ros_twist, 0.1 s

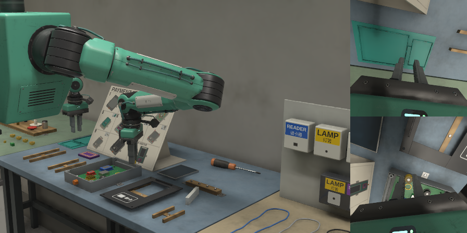R 429 -85 83, 1 0 -100, -87 -50 -1, 18. L 561 456 68, 0 1 -100, -100 0 0, 23. Base. Camera -654 -1344 638, 70 68 -23, 70 -72 0

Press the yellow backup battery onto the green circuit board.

right_twist: {linear: {x: -0.048, y: 0.162, z: -0.044}, angular: {x: 0.00, y: 0.00, z: 0.00}}
right_gripper: {position: 0.000}
left_twist: {linear: {x: 0.000, y: 0.000, z: 0.000}, angular: {x: 0.00, y: 0.00, z: 0.00}}
left_gripper: {position: 0.023}
cmd_vel: {linear: {x: 0.000, y: 0.000}, angular: {z: 0.00}}
